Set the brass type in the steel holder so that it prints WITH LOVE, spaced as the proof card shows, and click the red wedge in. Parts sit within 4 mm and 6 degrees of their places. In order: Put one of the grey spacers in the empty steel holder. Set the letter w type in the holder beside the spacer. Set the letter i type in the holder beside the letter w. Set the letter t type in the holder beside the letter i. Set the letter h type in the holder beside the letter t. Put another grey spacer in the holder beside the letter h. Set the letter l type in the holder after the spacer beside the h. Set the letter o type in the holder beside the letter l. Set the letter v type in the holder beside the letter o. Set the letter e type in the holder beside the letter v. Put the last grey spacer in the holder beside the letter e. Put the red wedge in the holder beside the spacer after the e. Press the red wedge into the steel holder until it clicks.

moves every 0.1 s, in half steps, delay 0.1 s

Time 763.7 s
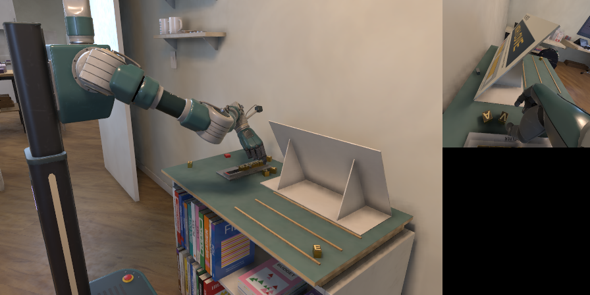C519 R541611534533594510529500404023t515521624i515574625m506543574r490541566l479539560e495558475

hold
R498498500500500500500
hold
hold
R502504502i500501500
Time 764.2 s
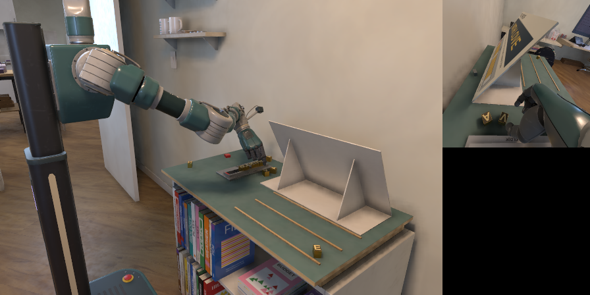C519 R541612534534594509526500403023t515521624i515574625m506543574r490541566l479539560e494558476

R506512503500498500500t500499500i500500501
R509524504500494500500e499498506
R511532504500492498500i500499500
R512536502500492498500
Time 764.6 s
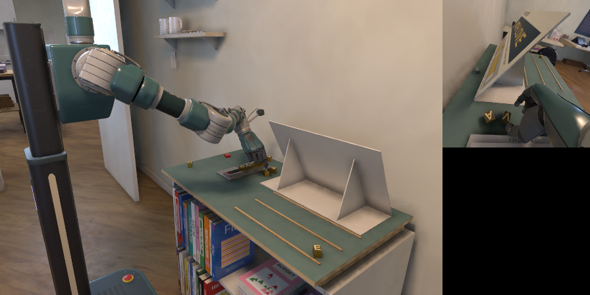C519 R543615534534594510529500404024t515520624i515574626m506544574r490541566l479539560e494558476

R509536504500492500500
R508526503500494500500
R506516501
R502508500
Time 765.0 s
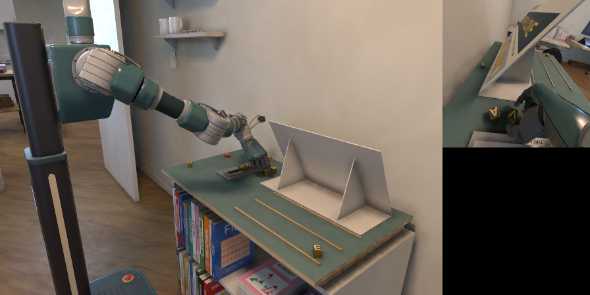C519 R546622535534594511533500406024t515520624i515573625m506544574r490541566l479539560e493560478

hold
hold
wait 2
Rt501504500i500495500
hold
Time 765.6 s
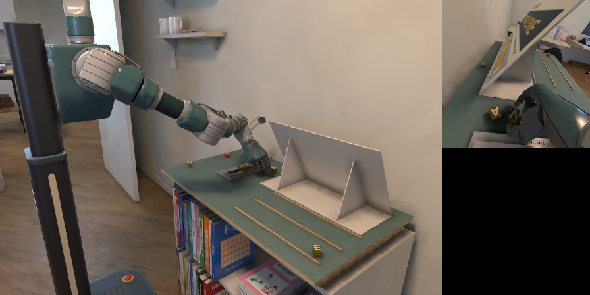C519 R546623535534593512533500406024t515520624i515573625m506544574r490541566l479539560e492560478

Rt500504500i500495500
Rt500503500i500495500
Rt500503500i500495500
Rt500503500i500495500
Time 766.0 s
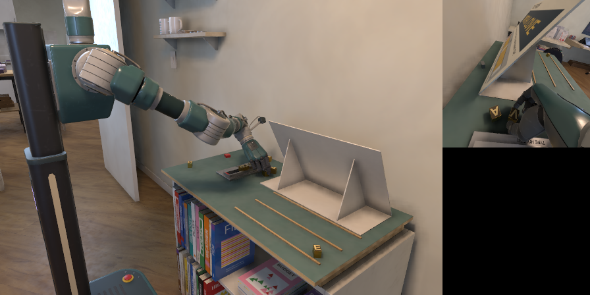C519 R546623535534593512533500406016t515525624i515567625m507544574r490541566l479539560e492560478

Rt500503500i499500500
Rt500504500i500501500
Rt500501500i501496499
Rt500505499i501491498m500500498r500500499l500500498
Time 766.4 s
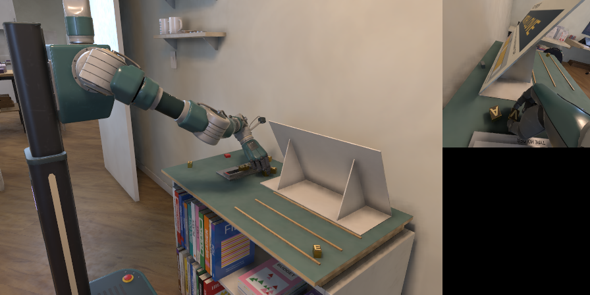C519 R546623535534593512533500406013t515527624i515566626m507544574r490541566l479539560e492560478

Rt501509498i502487497m500500497r500500497l501500497
Rt501511497m500500497
R496490499t501512497m500500497r500500497l501501497
R496474499i501489497m500500497r500500497
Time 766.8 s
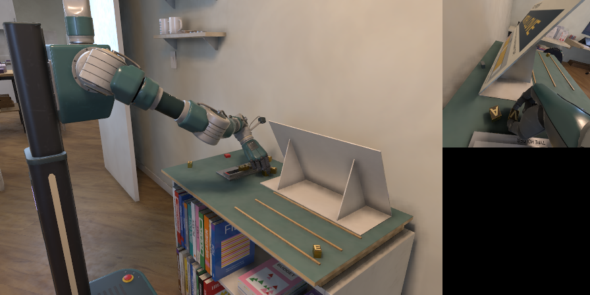C519 R546623535534593512533500406011t515527624i516563625m507544571r490541563l479539557e492560478

R486452501500496500500m500500497l500500498
R465434502500490500500m500500497r500500497l500500498
R435438500500484500500e518490461
R406458501500478500500m500500497r500501497l500501498e510502459
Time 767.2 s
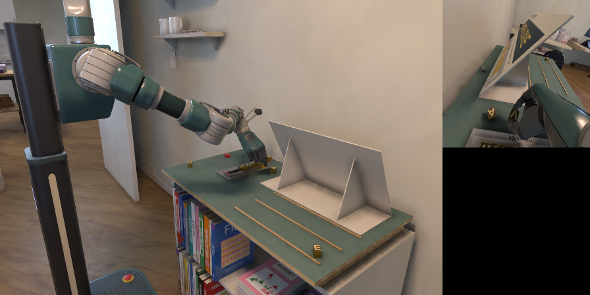C519 R541612535533593514538500407011t515528624i515563626m507544567r490541559l479540554e495558474

R394480503498474500500e500514467
R396498503498476500500m500500497l500501498e494516479
R420514501500482500500m500501498r499501498e496510487
R457528500500488500500
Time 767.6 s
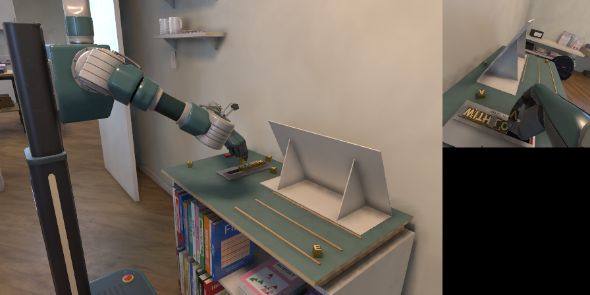C519 R520609536530593519553500415011t515528624i515563626m507544564r490541557l479541552e495560467

R486528499
hold
R498502502500498500500
hold
